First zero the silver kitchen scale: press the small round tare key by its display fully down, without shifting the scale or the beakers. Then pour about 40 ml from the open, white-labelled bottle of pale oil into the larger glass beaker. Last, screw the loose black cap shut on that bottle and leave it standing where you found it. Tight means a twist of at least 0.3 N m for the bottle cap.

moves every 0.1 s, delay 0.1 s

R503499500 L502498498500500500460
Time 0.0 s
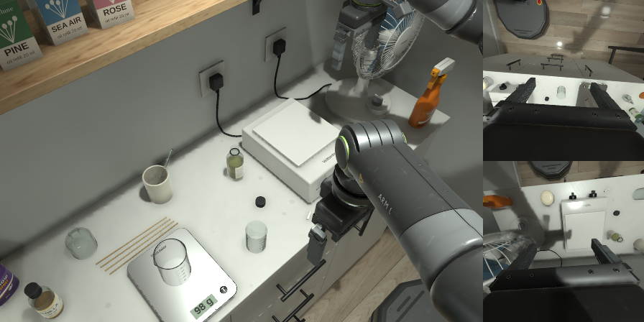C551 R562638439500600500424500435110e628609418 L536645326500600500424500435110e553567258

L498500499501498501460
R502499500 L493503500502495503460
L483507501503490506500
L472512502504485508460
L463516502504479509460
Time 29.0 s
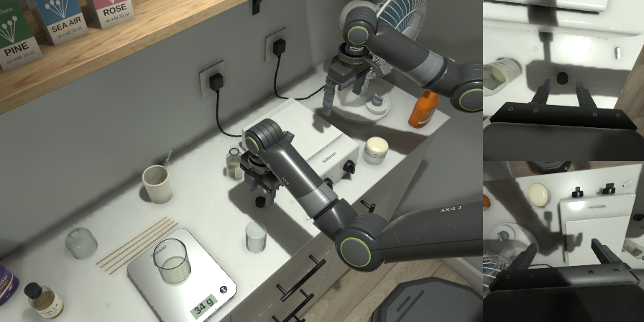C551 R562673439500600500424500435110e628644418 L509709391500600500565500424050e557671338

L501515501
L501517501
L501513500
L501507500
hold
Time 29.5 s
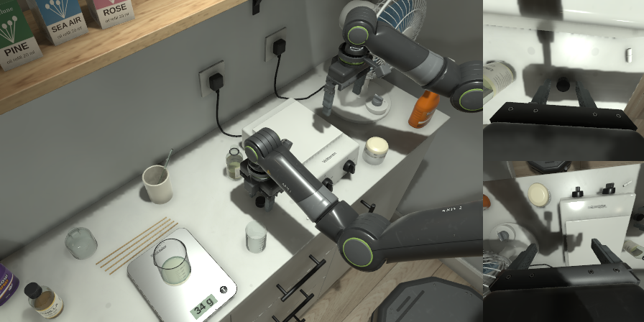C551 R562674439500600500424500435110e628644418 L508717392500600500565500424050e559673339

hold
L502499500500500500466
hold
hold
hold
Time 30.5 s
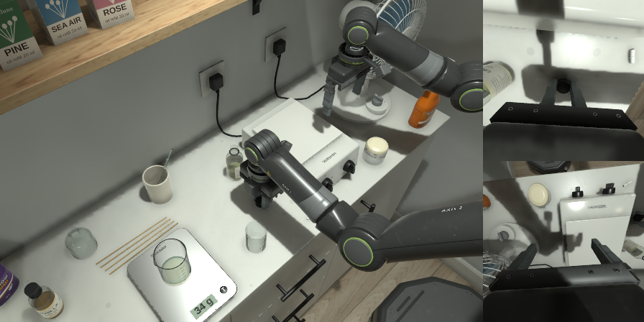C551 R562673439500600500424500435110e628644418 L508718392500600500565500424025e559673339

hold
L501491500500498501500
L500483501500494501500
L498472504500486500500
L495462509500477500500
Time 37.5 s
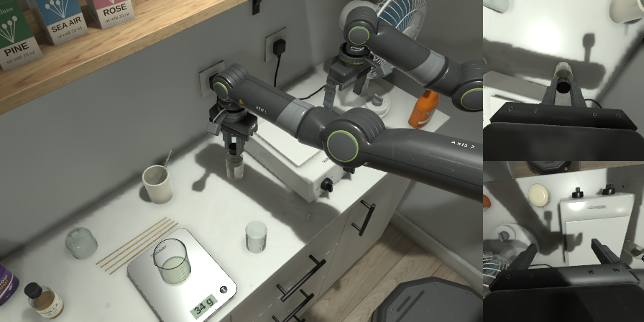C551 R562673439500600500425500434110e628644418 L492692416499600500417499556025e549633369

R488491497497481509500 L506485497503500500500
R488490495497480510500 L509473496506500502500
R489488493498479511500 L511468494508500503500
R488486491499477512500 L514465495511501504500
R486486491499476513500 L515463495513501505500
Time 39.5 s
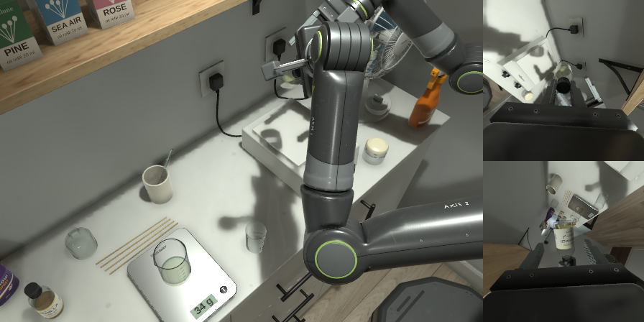C551 R529624417429549450570555455080e627637425 L525618401489571570486429569025e533636318

R489509489
R486511487 L502499500
R485511487
R488510489
R492507491
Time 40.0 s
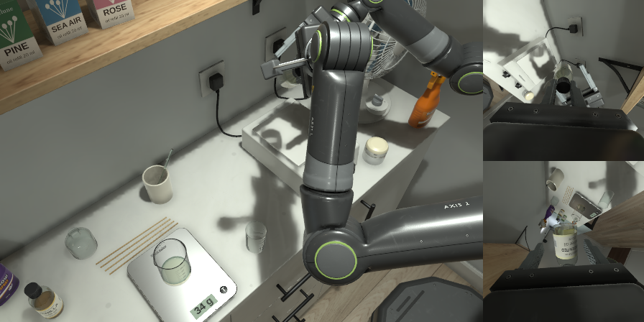C551 R521629411429549450570555455080e625634421 L525618401489571570486429569025e533636318

R496503495
hold
hold
hold
hold
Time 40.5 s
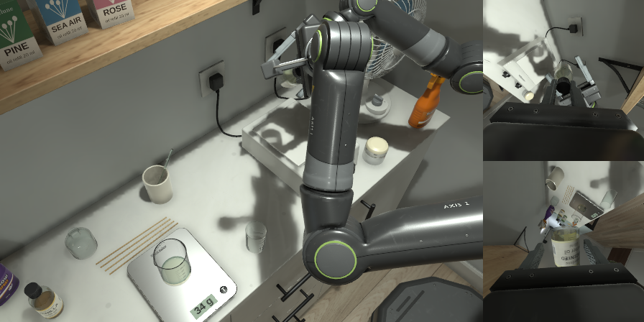C551 R519631410428549450570556454080e624633420 L525618401489571570486429569025e533636318

hold
hold
R504499499
R505498498
hold
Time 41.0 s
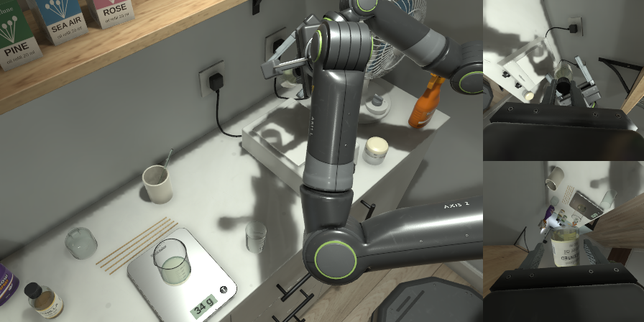C551 R519631410428549450570556455080e624633420 L525618401489571570486429569025e533636318

hold
hold
R503501499
R504502499500500501460
R504501499500500501460
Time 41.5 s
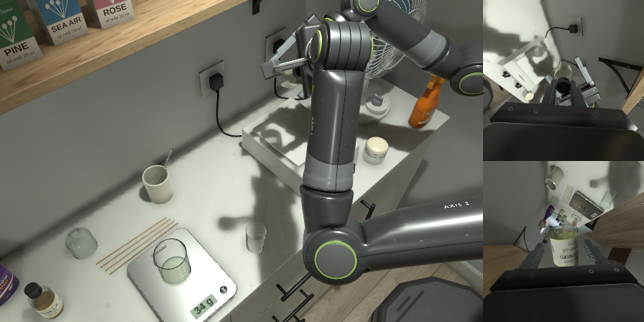C551 R519631409428549450570556454080e625635420 L525618401489571570486429569025e533636318

R503499499500500500460
hold
R503498499500500500461
hold
hold
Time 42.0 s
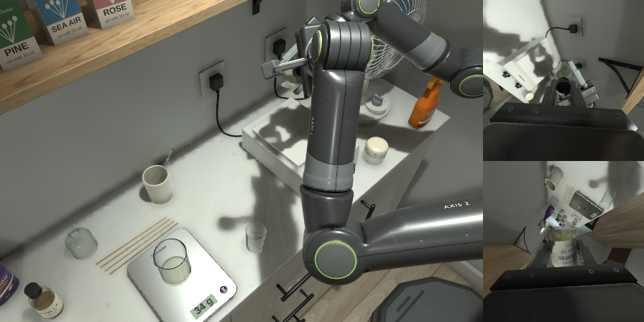C551 R520631409428549450569556454045e625635419 L525618401489570570486429569025e533636318

hold
hold
hold
hold
hold
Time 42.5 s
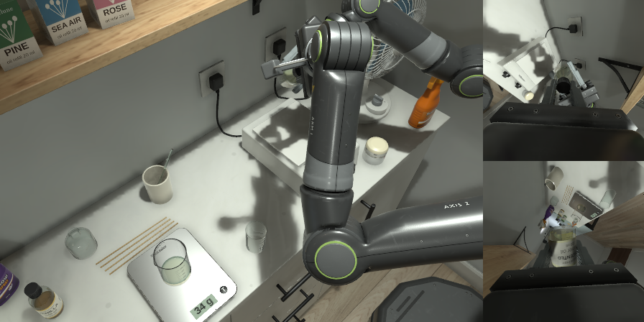C551 R520631409428549450569556454045e625635419 L525618401489570570486429569025e533636318

hold
hold
L502499500499506505500
L502499500498511511500
L502499500498513513500
L502499500498513513500
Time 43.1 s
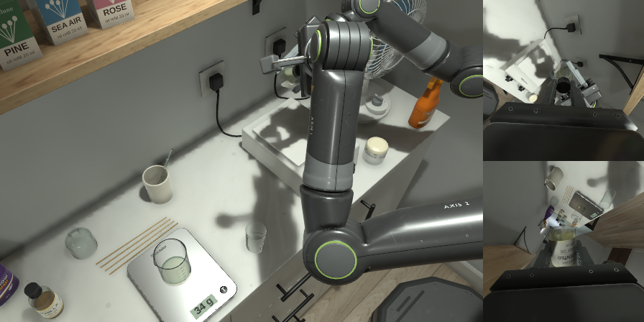C551 R520631409428548450569556454045e625635419 L525618401489571570501430571025e533636318

L502499500498513513500
L502499499498513513500
L502499499498512512500
L502499500498512512500
L503499500498511511500
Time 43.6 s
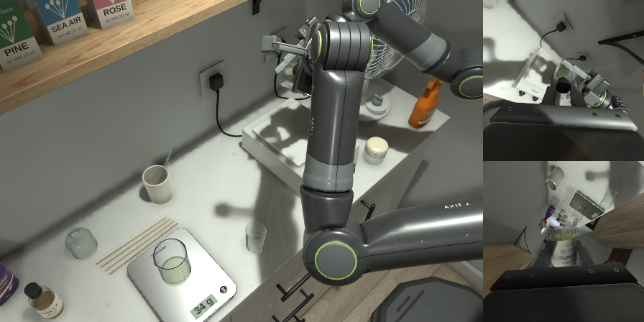C551 R519631409427548451569556454045e625635419 L525618401489570570533436569025e533636318

L503499500498510510500
L502499500498510509500
L502499499498508508500
R503500499 L502499499499505505500
hold
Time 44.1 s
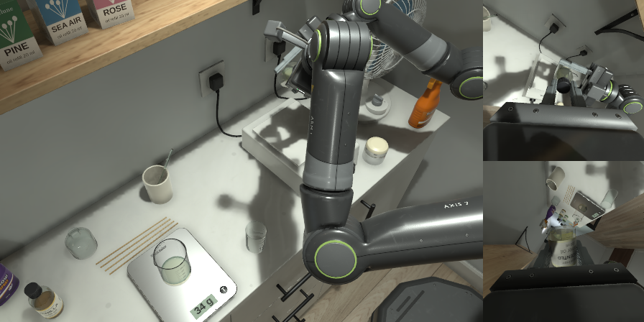C551 R519631409427547451568557454045e625636419 L525618401489571570552444565025e533636318

hold
hold
hold
R503499499500498499535
hold
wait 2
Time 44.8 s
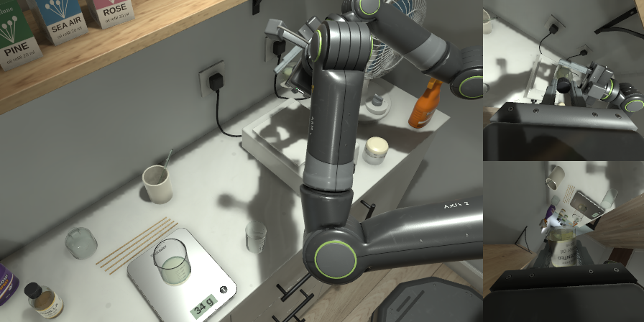C551 R519631409428548450569556454056e625635419 L525618401489571570553445564025e533636318

hold
hold
R504498500
R508496503
R513492507 L502499500
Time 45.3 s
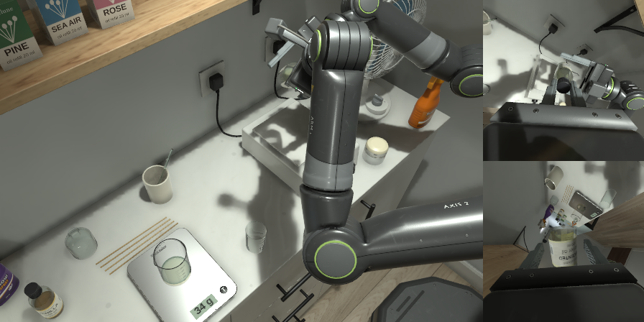C551 R520631409428548450570556455080e625635420 L525618401489571570553445564025e533636318

R520487512 L500503501501497499500
R525485515 L496510503501493496500
R522486514 L490519506501488492500
R515490509500500500500 L485528509501483489500
R508495504 L479538510499479486500
